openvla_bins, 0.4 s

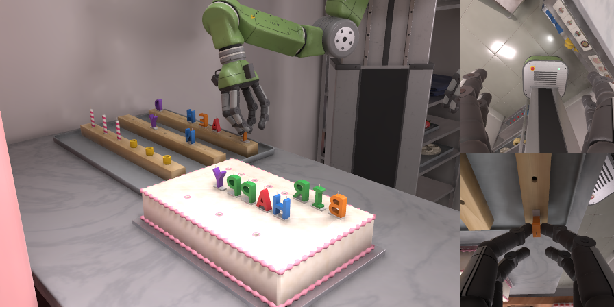R 44 -63 1098, 24 97 10, 75 -25 61, 6, tips 18 -11 148, 18 10 147, -18 19 147, -18 -19 147. L 507 -97 938, 1 93 36, -100 0 5, 126, tips 18 74 147, 18 -74 147, -18 -74 147, -18 74 147. Base. Camera 414, -1 -93 -36

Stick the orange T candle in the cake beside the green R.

128 128 128 128 128 128 0 128 131 126 128 126 127 128 128 128 128 128 128 128 128 128 128 128 128 255 128 128 128 128 128 128 128 128 128 128 128 128 128 128 128
